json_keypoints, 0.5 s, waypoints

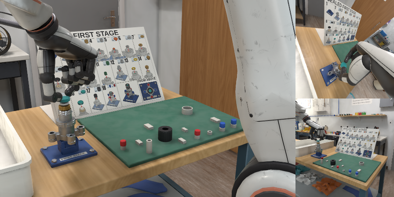R 621 47 149, 1 0 -100, 49 -87 0, 10, tips 25 43 155, 25 86 157, 9 63 92, -14 60 82, -31 58 74. Base. Camera -97 340 406, 75 -57 -32, -61 -79 0
{"arm": {"points": [620.0, 47.0, 268.9, 614.0, 60.0, 148.9, 628.7, 34.2, 149.0], "thumb": [24.6, 43.4, 154.9], "index": [25.3, 86.1, 156.9], "middle": [9.1, 62.7, 91.6], "ring": [-14.0, 59.8, 81.7], "little": [-30.9, 58.2, 74.4]}, "base": [0.0, 0.0, 0.000]}

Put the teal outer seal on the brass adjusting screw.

{"arm": {"points": [619.8, 47.5, 261.5, 616.4, 56.3, 141.4, 626.3, 38.9, 141.5], "thumb": [24.5, 48.0, 153.4], "index": [25.6, 82.1, 155.5], "middle": [9.1, 62.2, 92.3], "ring": [-14.2, 60.1, 81.4], "little": [-30.4, 58.3, 74.9]}, "base": [-0.1, -0.2, 0.000]}
